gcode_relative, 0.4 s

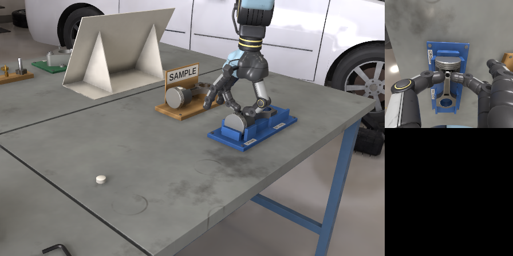R 650 -432 79, 3 -1 -100, 95 -30 3, 10, tips 0 -20 158, 30 95 176, 0 13 161, -30 95 176. Camera 381 553 490, 35 -84 -42, -91 -41 5

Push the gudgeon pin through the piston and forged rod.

G91 G1 X0.0 Y-0.1 Z0.6 A0.0 B0.0 C0.0 S14.4
M100 (thumb) 0.0 -6.8 2.0
M100 (index) 0.0 5.7 -3.1
M100 (middle) 0.0 9.8 3.5
M100 (ring) 0.0 5.7 -3.1
